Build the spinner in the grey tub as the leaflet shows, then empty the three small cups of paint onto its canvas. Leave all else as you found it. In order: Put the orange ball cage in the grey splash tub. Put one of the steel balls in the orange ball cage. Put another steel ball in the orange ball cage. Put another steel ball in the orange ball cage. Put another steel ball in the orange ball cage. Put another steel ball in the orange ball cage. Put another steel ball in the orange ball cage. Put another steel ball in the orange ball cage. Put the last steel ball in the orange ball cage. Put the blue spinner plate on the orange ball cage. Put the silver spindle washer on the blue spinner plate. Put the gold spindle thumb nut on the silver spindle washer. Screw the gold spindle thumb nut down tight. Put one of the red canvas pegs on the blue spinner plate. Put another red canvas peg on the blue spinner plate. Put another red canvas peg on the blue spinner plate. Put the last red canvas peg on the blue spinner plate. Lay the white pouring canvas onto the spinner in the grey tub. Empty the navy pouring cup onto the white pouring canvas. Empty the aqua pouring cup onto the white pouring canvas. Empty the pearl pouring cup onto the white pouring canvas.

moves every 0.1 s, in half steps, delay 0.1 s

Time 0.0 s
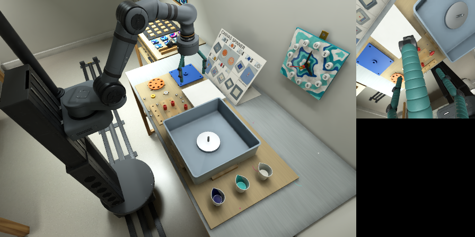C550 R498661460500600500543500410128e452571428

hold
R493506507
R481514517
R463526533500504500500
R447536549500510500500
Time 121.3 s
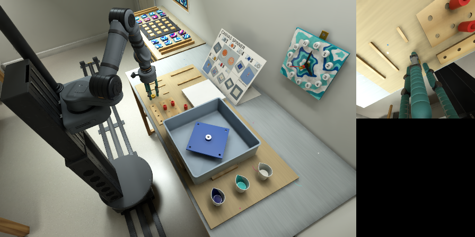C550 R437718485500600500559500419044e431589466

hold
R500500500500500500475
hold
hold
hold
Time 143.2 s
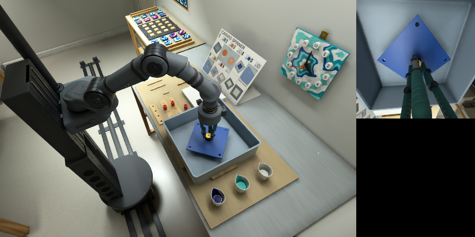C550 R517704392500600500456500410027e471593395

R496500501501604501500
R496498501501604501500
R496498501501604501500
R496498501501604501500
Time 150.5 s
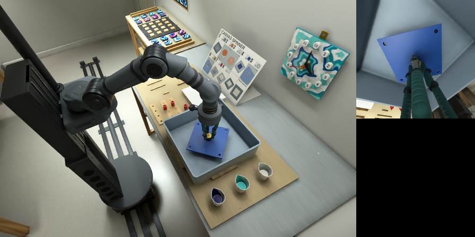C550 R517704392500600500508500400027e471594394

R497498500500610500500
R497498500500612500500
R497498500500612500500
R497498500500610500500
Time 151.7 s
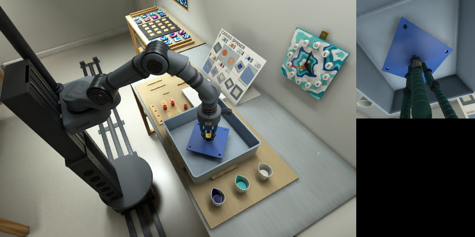C550 R517704392501600501428500570030e472592397

R497498500500554503500
R494498500500530500500
hold
hold
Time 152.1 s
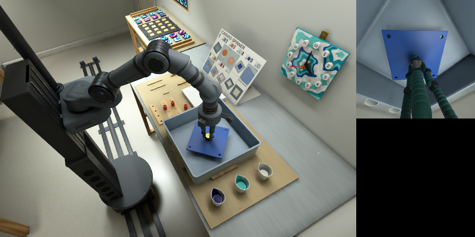C550 R517704392500600500461500592028e473592398

R499498501501504501512
hold
hold
hold
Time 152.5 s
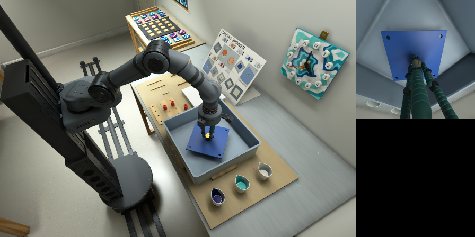C550 R517704392500600500463500593034e473592398

R500500500
hold
hold
R500490500
R500478500
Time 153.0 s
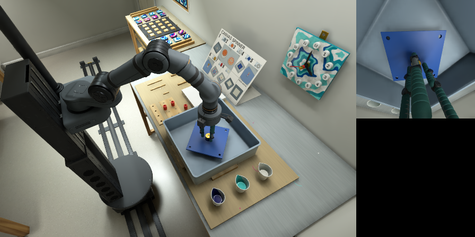C550 R517704392500600500463499593040e473592398

R500464500
R500458500
R500464500
R499476499
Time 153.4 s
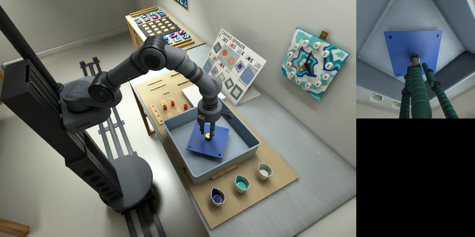C550 R517697393500600500463500593040e470588398

R501488499
hold
hold
hold
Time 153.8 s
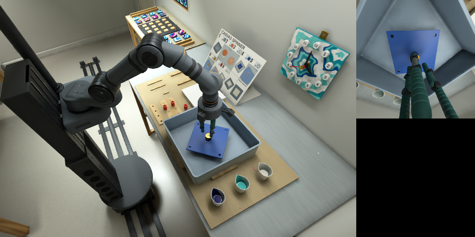C550 R517694392500600500463499593040e469586398

B500499500
B500491500
B500480500
B500472500
B500476500
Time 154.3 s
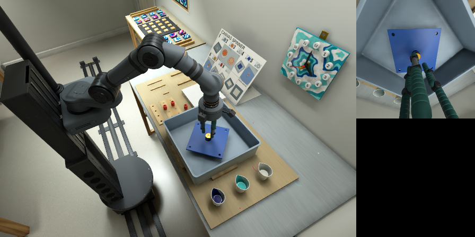C550 R519693390500600500463500593040e471587395

hold
hold
hold
hold
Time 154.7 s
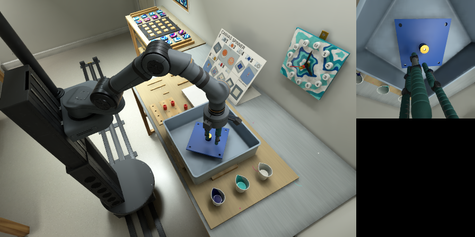C550 R522694383499600501463499593040e474587389

hold
hold
hold
R495488510
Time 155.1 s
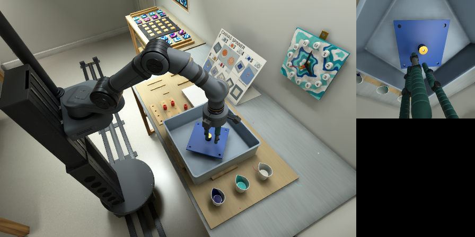C550 R522694383500600501463499593040e474587390

R490478522500498500500
R479476545500488500500
R469478568500476500500
R464482583500468500500
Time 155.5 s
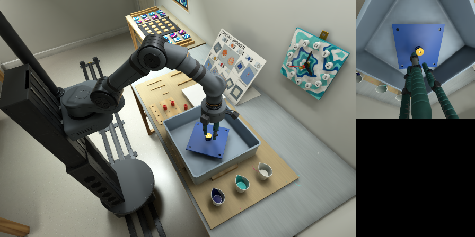C550 R519690388500600501460499592040e471583393

R459484587499464501497
R458488588500464503500
R459488587501464501500
R461490588501464501500
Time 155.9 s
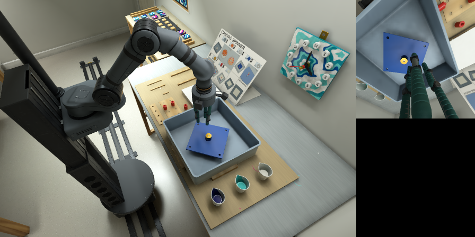C550 R511687407500600500438500579037e465576404

R458492588500464500500
R459496590500464500500
R459500590501464501500
R459506587501464501500
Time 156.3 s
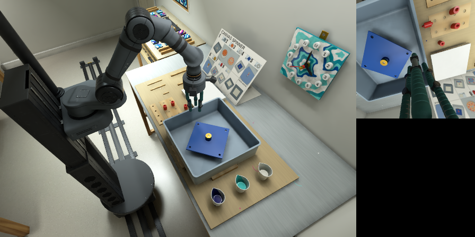C550 R502685426500600500419500559037e459572415

R459514587501464501500
R461528583500462500500
R466544576500464500500
R472560559501466501500
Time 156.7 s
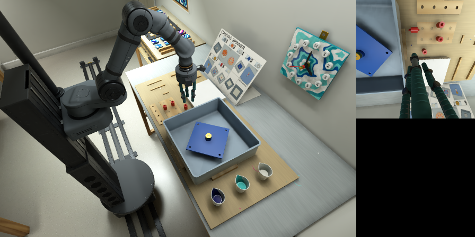C550 R493688444500600500406500534037e457572427

R481568541501468501500e523538535
R489558521500480500500
R497542505501490499500
R499522501
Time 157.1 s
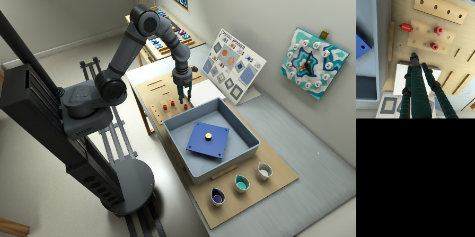C550 R489701454499600499401499513037e461579437

R500506500
hold
hold
hold
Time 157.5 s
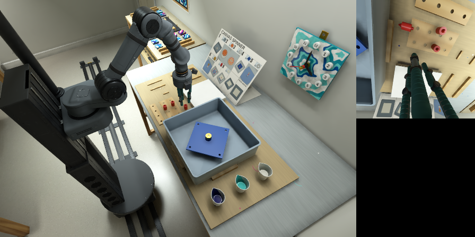C550 R488704454500600500401500511037e462581437

hold
R504514499
R507526496
R506534495
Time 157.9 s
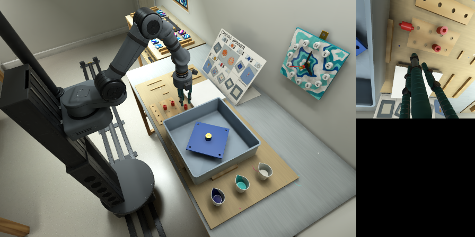C550 R489706454500600500401500511037e463581437

R503536497
R501534499
R500528500
R500516500
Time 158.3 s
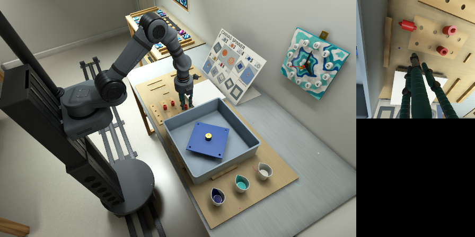C550 R490713453499600500401499511037e467587439

hold
hold
R500500500500502500477
hold
R500500500500500500500
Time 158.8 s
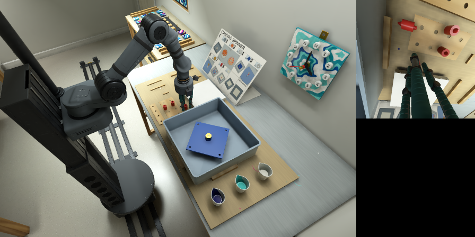C550 R490715453500600500401500512036e468588440

hold
hold
hold
hold
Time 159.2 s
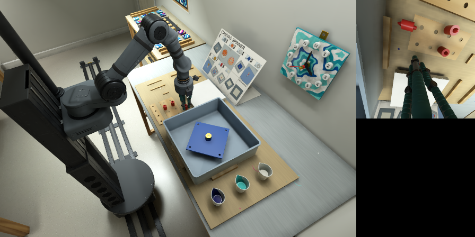C550 R490715453500600500401500512021e468588440

hold
R500484500
R500462500
R502436496
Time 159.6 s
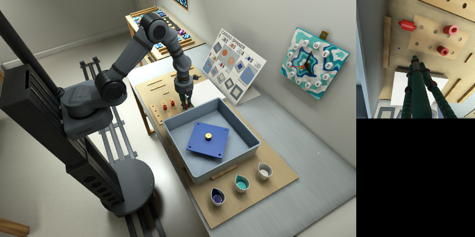C550 R490712453500600500401500512021e467587439

R503420489
R508412476
R516412461499500501490
R527424444
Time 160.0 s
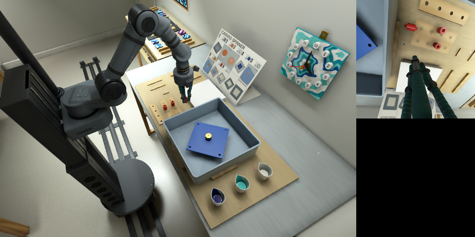C550 R491695450500600500401500512021e460577433

R533440428
R539462414
R542480409
R544494408
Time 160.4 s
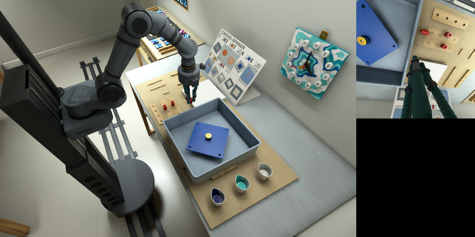C550 R498684434500600500401500512021e457571421

R542506406
R541514408
R541520408
R541524408
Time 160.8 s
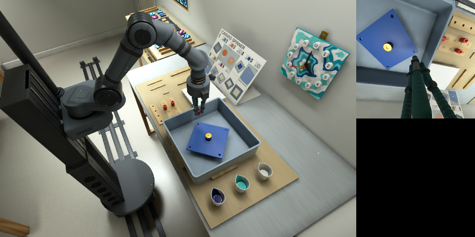C550 R507685414499600500401499512021e462574409

R542526409
R541526410
R541526410
R539526409
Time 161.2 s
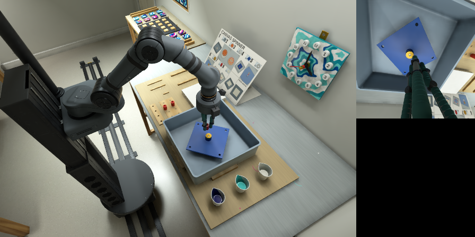C550 R516691394499600500401499512021e469581397

R541526410
R539526414
R536524423
R526518442
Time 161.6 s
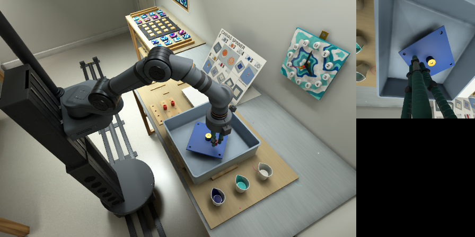C550 R525696376499600500401499512021e476591385

R518510463
R508504482
hold
R500500500
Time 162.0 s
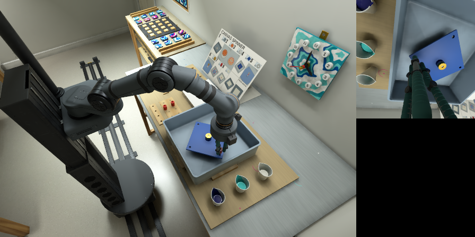C550 R528699368500600500401500512021e478597380

hold
hold
R501514501
R503526500
R503526500
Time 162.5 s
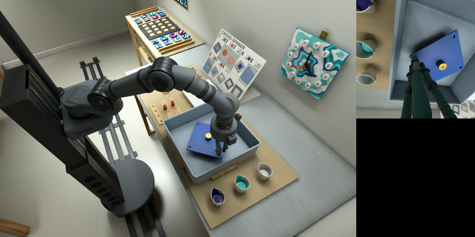C550 R528700369500600500401500512021e478597380

R503518500
R500512500
R500510500
R500510500
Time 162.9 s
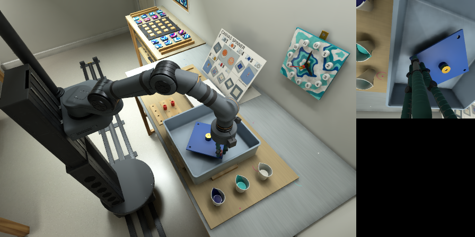C550 R529704368500600500401500512021e479600380

R500510500
hold
hold
hold
